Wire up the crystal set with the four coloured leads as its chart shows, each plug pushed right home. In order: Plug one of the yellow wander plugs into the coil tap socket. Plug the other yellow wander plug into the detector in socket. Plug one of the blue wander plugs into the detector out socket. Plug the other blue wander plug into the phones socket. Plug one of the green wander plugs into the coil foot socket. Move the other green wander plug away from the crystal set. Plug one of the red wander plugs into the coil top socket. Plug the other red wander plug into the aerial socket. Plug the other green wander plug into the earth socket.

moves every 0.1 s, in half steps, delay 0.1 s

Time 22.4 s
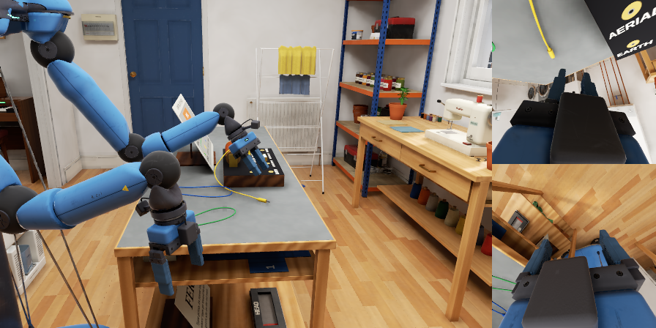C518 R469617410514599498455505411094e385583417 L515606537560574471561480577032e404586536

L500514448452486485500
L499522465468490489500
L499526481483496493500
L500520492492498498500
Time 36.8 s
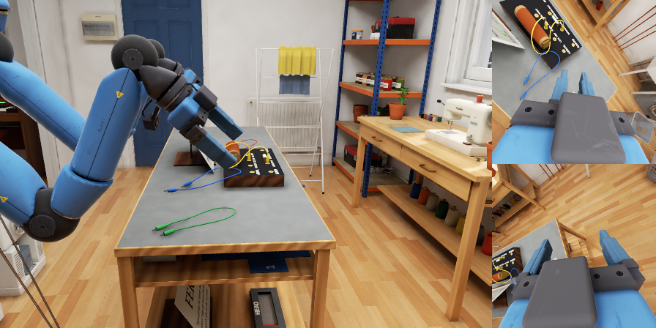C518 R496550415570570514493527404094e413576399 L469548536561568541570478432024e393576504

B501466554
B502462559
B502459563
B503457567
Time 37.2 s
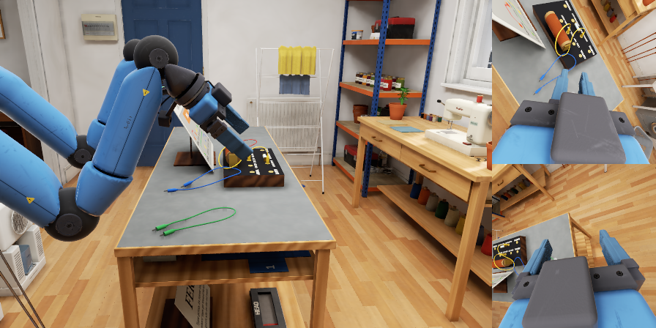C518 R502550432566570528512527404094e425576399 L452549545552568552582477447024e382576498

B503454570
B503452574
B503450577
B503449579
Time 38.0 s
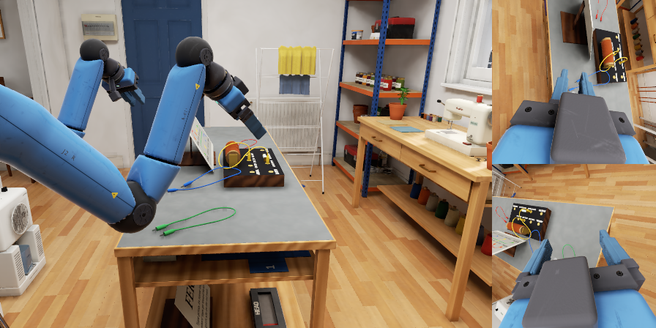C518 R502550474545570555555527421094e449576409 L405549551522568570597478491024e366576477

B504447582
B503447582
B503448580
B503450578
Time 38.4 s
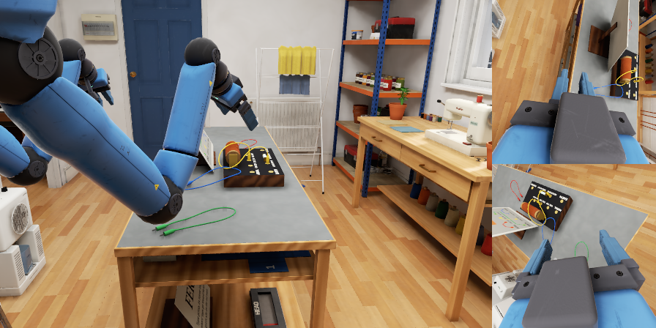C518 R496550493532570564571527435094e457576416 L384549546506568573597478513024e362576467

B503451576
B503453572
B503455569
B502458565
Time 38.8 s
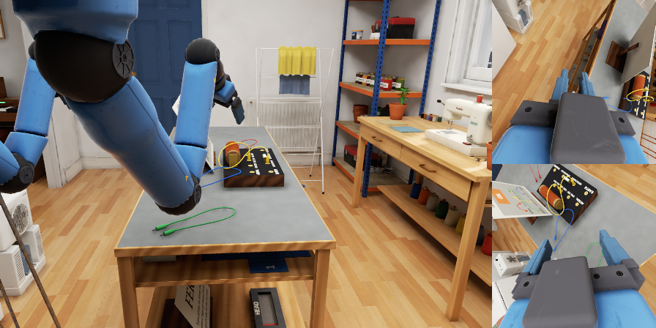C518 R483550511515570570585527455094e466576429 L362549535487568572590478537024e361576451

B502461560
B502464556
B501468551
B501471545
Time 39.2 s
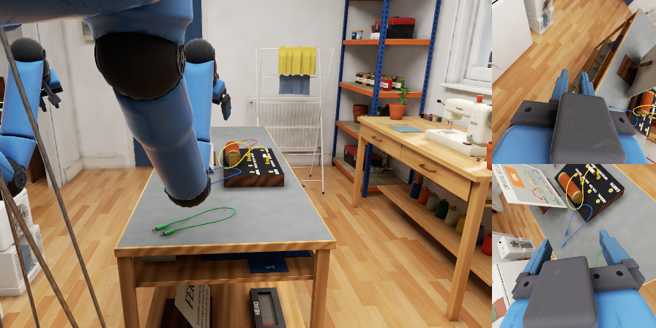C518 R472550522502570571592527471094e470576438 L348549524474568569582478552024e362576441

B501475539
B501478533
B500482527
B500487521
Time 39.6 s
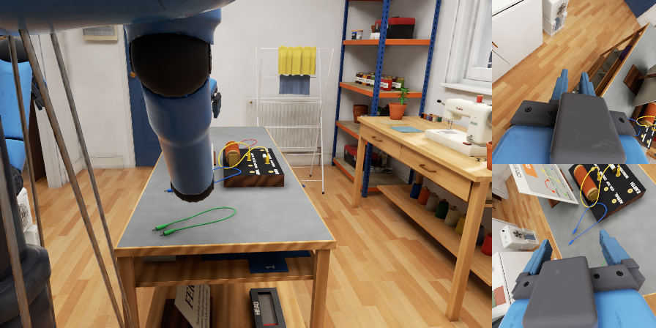C518 R465550527495570571594527480094e471576443 L342549517468568566577478560024e363576436

B500492514
B500495507
B500497502
B500494500
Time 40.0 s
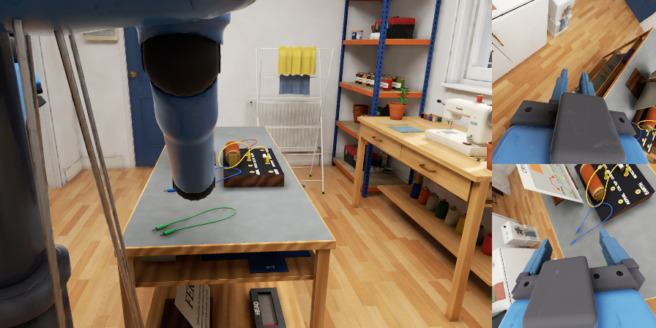C518 R463550529493570571595527483094e471576445 L340549514466568565574478563024e364576434

B500488500
B500480500
B500474499
B500468500
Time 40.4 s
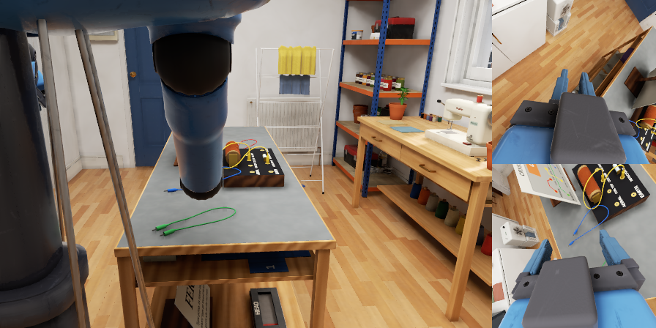C518 R468549530493570571595527483094e476576446 L345549515466568565574477563024e369576434

B500462500
B500457500
B500452500
B500448500
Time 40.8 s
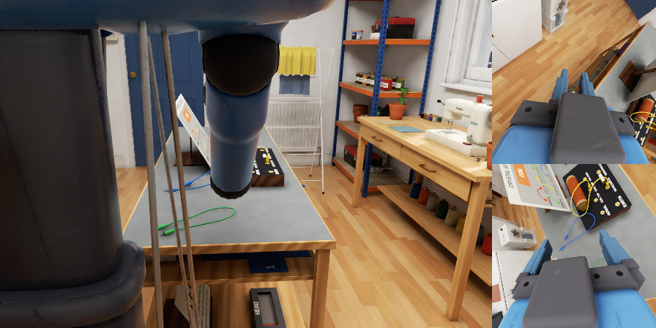C518 R489550532493570571595527483094e498576448 L366549517466568565574477563024e391576437

B500444500
B500441500
B500438500
B500435500
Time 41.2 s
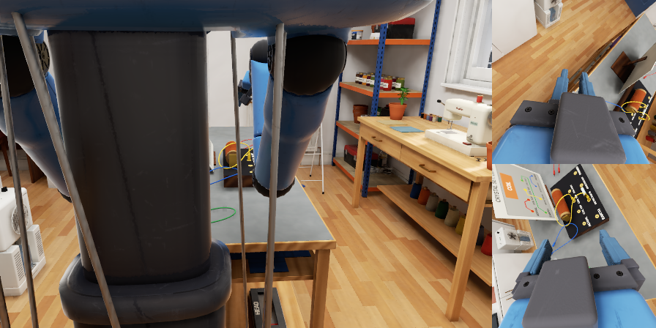C518 R512550534493570571595527483094e517576450 L389549519466568565574478563024e410576439

B500434500
B500434500
B500434500
B500435500
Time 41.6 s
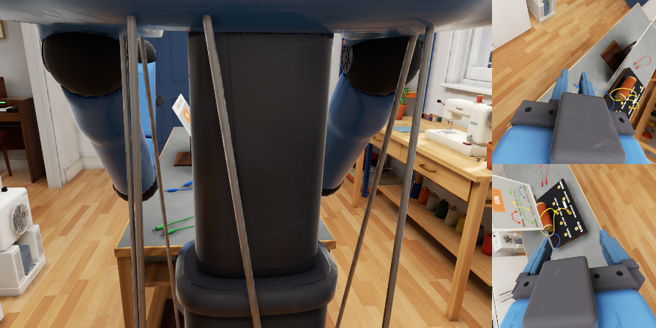C518 R541550537493570571595527483094e546576453 L418549523466568565574478563024e439576442

B500436500
B500438500
B500441500
B500444500
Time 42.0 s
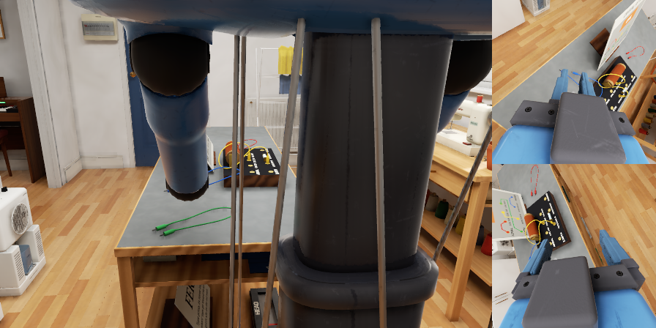C518 R569550540493570571595527483094e574576456 L446549525465568565574478563024e467576445

B500448500
B500452500
B500457500
B500463500
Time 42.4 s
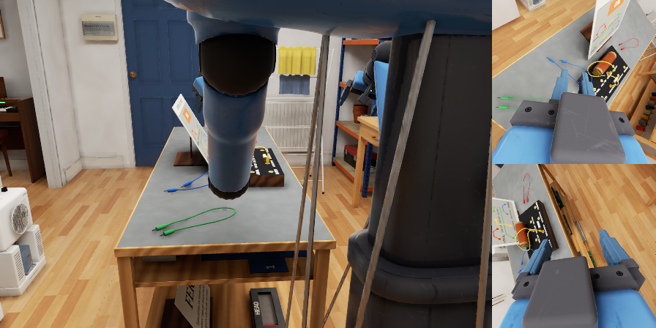C518 R592550543493570571595527483094e598576458 L469549528465568565574478563024e491576447

B500469500
B500474500
B500480500
B500488500
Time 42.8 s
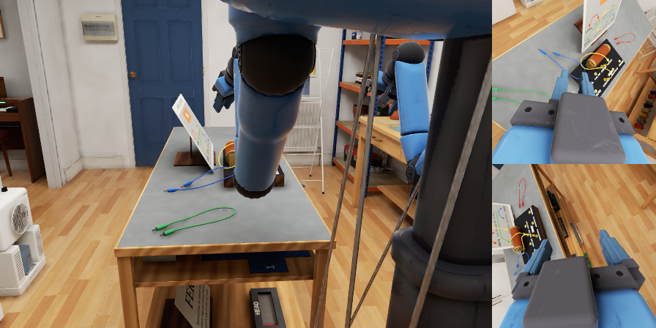C518 R606550544493570571595527483094e614576460 L483549529465568565574478563024e507576449

B500494500
B500497502
B500496507
B500491514
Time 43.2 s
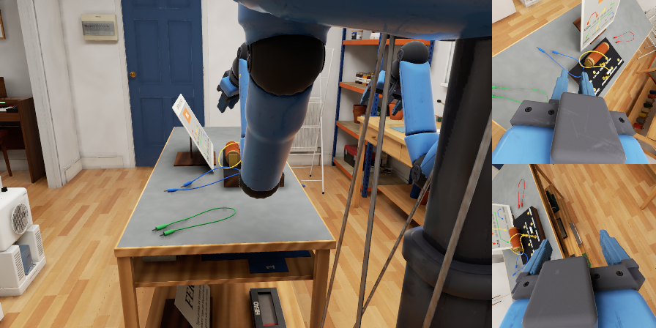C518 R607550544492570571595527484094e616576460 L484549529465568565574478563024e509576449

B500486521
B500481527
B500477533
B500473540
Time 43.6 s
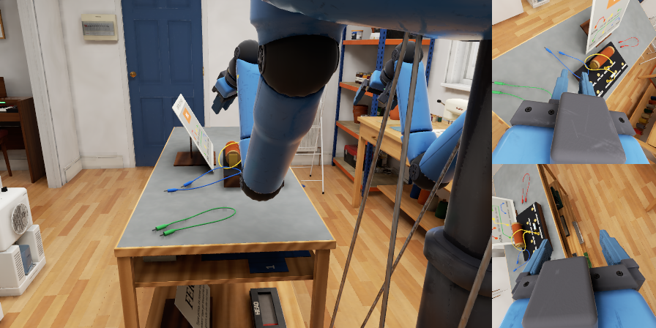C518 R600550548486570570596527492094e617576465 L479549522460568562568478569024e511576444

B500469546
B501466551
B501462556
B501459561
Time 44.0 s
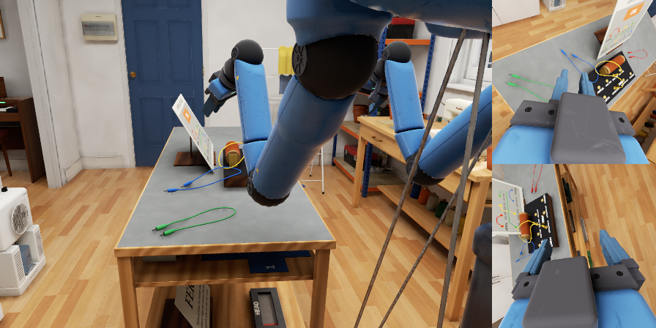C518 R590549552477570568596527505094e617576471 L473549510452568556559477578024e514576439

B501456565
B502454569
B502451573
B502449576
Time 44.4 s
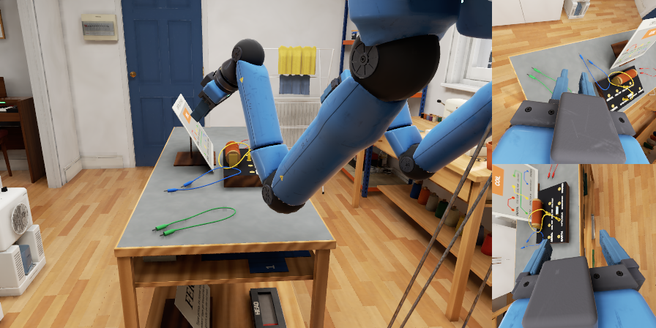C518 R570550556462570561592527527094e615576485 L467549488440568543539477589024e525576427

B503447578
B503446580
B503445582
B503445583
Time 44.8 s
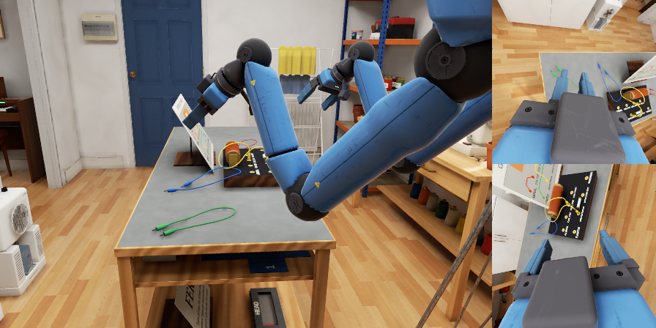C518 R550550556448570549583527549094e611576498 L466549464432568527516478596024e537576419

B503444583
B502444583
B502445581
B503446580
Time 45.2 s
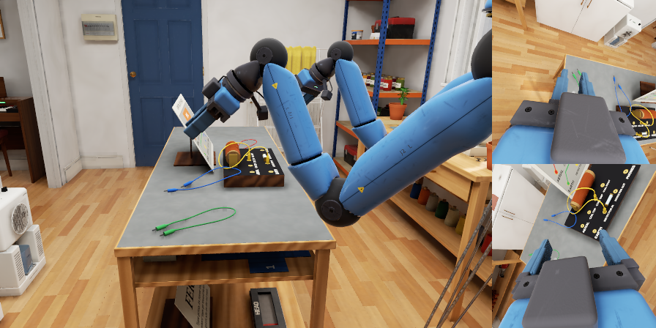C518 R529550550438570535568527568094e603576509 L471549440427568509491478597024e551576414

B503447579
B503449577
B502451573
B502453570
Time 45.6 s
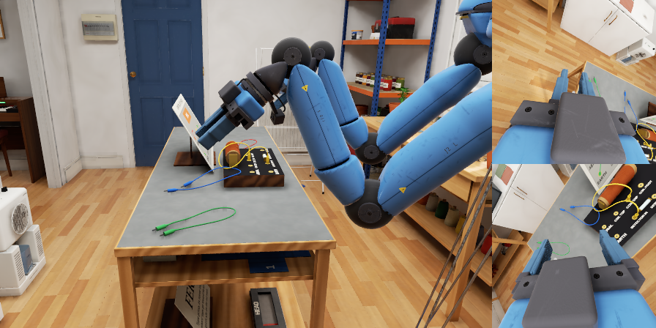C518 R512550540431570519550527582094e593576517 L481549420427568491468478592024e565576413

B501456566
B501459561
B501462557
B501465552
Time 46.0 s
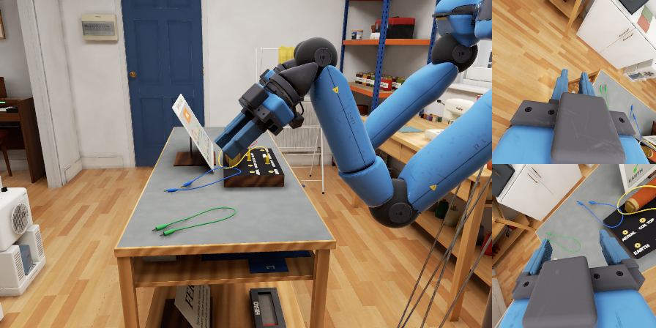C518 R501550530429570507535527590094e586576521 L492548406429568479453478585024e574576414

B501469547
B500473541
B500477534
B500481528
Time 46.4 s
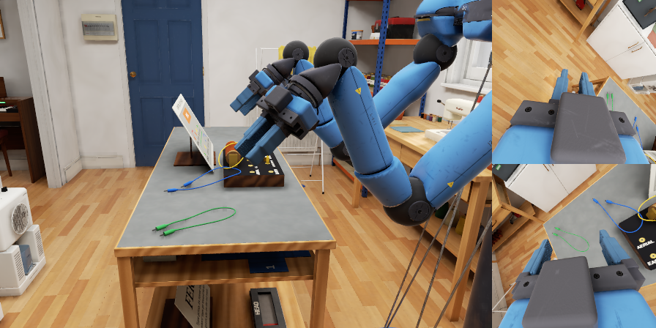C518 R494550521429570497522527594094e578576524 L501549397433568469442478578024e582576417

B500485522
B500489516
B500494509
B500497503
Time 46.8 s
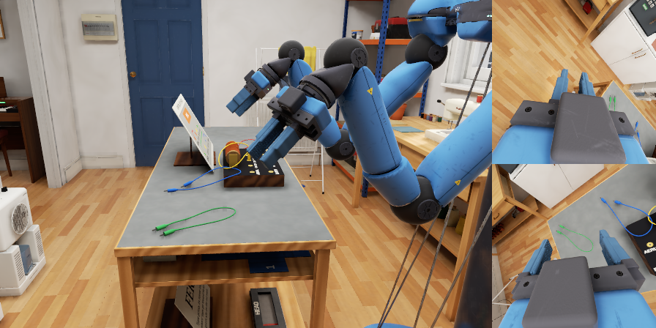C518 R491550516429570492516527595094e574576525 L506549394435568465437478574024e586576418

B500495500
B500489499
B500483499
B501476500
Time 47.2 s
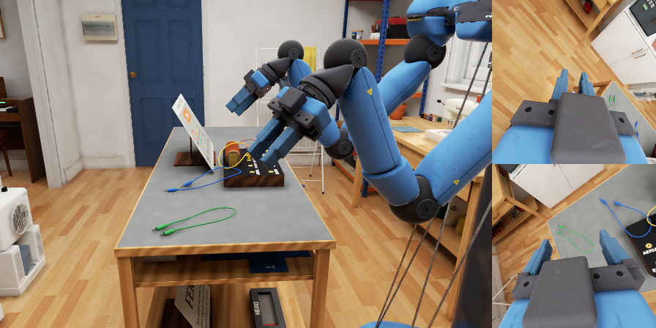C518 R490549520429570493516527595094e574576530 L506549397435568465437477574024e586576423

B501469500
B501464499
B501459499
B502454500
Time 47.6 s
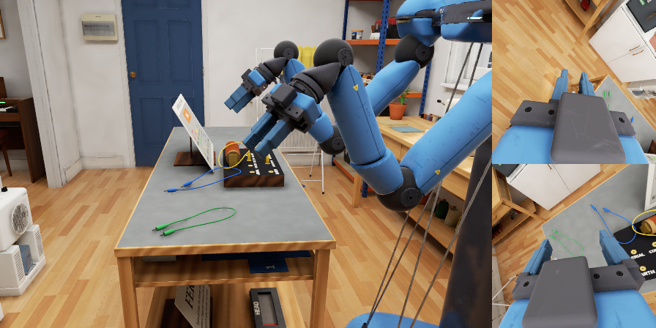C518 R488550534429570493517527595094e573576541 L504549411435568465437478574024e584576434

B502449500
B501445500
B501442500
B502439499
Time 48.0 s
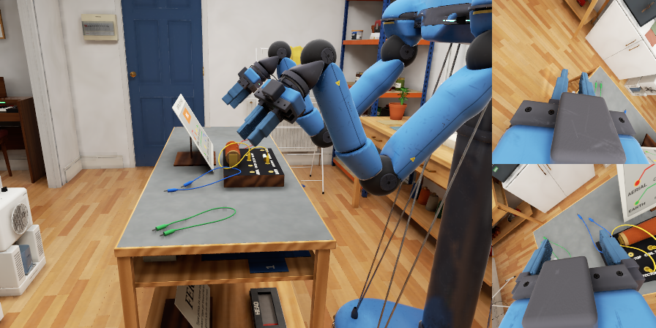C518 R485550560429570493517527595094e569576569 L500549437435568465437478574024e580576462

B502435499
B502433500
B502433500
B502432499
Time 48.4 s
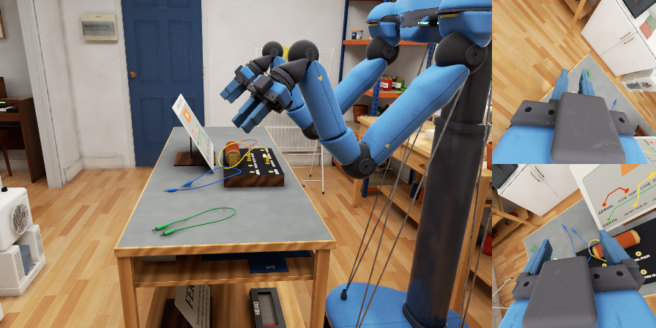C518 R481550590429570493517527595094e565576598 L496549467435568465437478574024e576576491

B502432499
B502432500
B502434500
B502435499
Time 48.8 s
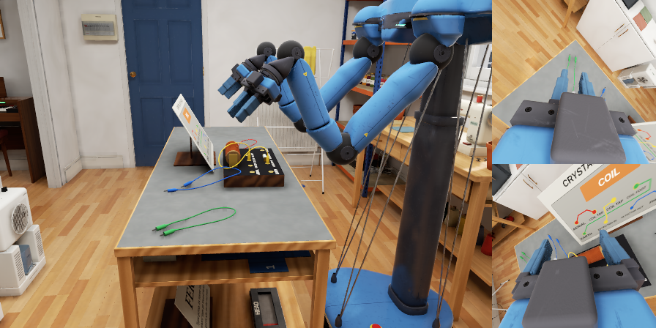C518 R477550616429570493517527595094e562576621 L492549493435568465437478574024e573576514

B502438499
B502441500
B502445500
B502449500
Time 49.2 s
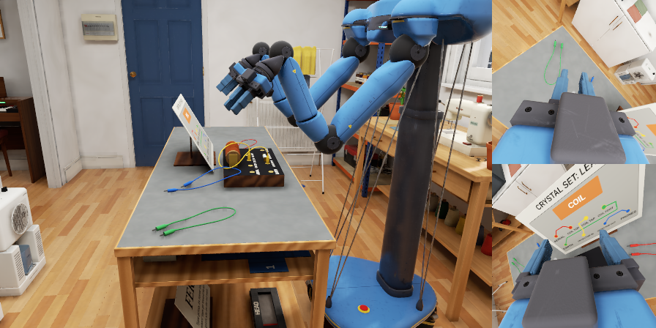C518 R473550647429570493517527595094e557576655 L488549524435568465437478575024e568576548

B501454500
B501459499
B501464499
B501469500
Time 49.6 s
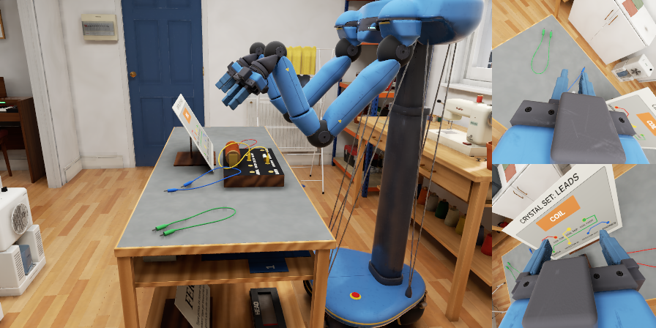C518 R471550665429570493517527595094e555576674 L485549542435568466437478575024e566576566

B501475500
B501482500
B500489500
B500495500
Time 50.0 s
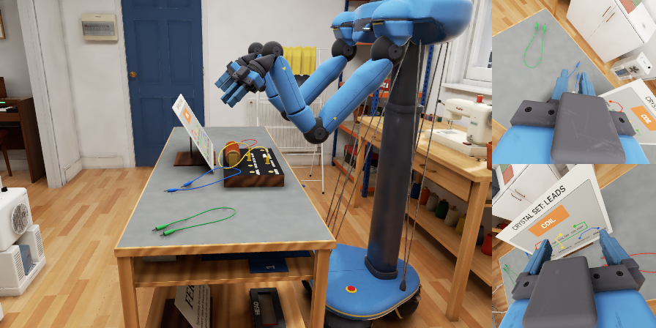C518 R469550674429570493517527595094e554576682 L484549551435568465437478575024e565576575

hold
hold
hold
hold
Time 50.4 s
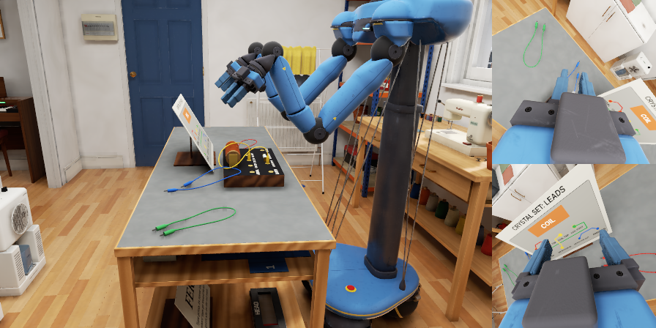C518 R470550673429570493517527595094e553576682 L484549550435568466437478575024e565576575

hold
R502502501 L502502501
R501514498e500514500 L501514498e500514500
R501530498e500532500 L501530498e498532499
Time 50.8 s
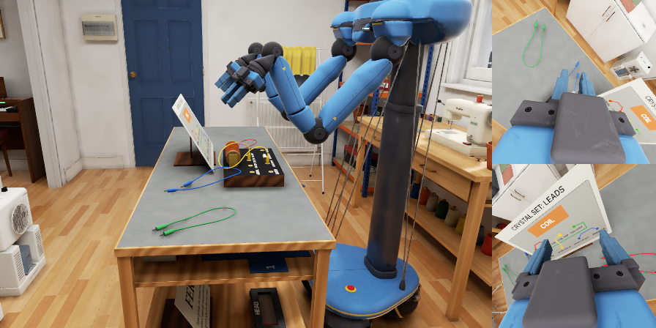C518 R470551674429570493517527595094e554578682 L484550551435568466437478575024e565578575

R500542500e500542500 L500542500e500542500
R499542502e500542500 L499542502e500542500
R499534502e498538499 L499534502e498538499
R500520500e496522499 L500520500e496522499
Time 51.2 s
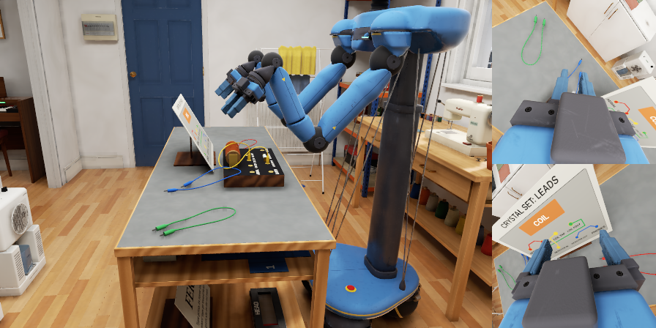C518 R470559674429570493517527595094e554585682 L484558551435568466437478575024e565585575

hold
hold
hold
L502500501
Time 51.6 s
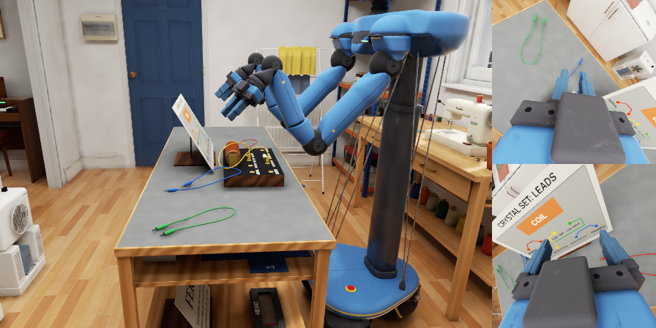C518 R469561674429570493517527595094e553587682 L484560551435568466437478575024e564588575

hold
L498502501495506496500
L491508502488516490500
L482518503476530483500
L471526507461546475500
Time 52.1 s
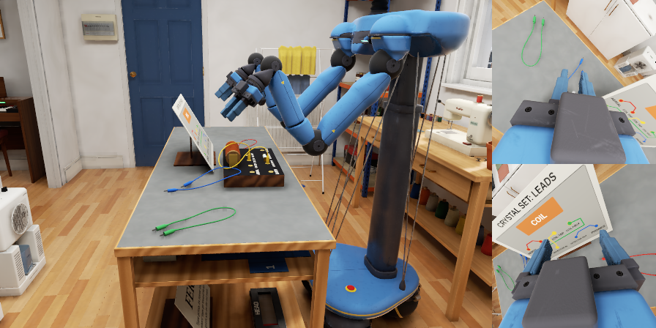C518 R469561674429570493517527595094e553588682 L483561551435569466441483579024e564588575

L466534509455556469525
L464536509451562466500
L466538509451564466500
L466540509453564468500
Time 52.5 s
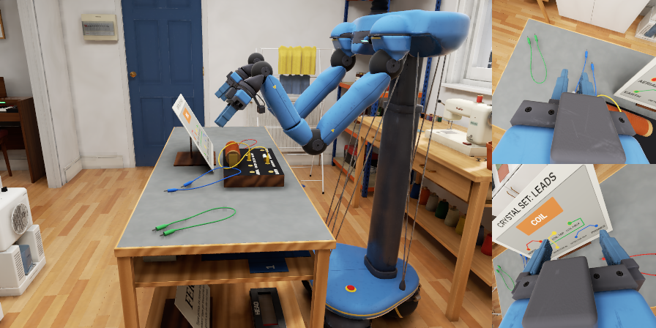C518 R469561674429570493517527595094e553588682 L476568553438572469478522595027e563587576

L466542509455566469500
L466542509455568469500
L466542509455568469500
L466542509457568469500
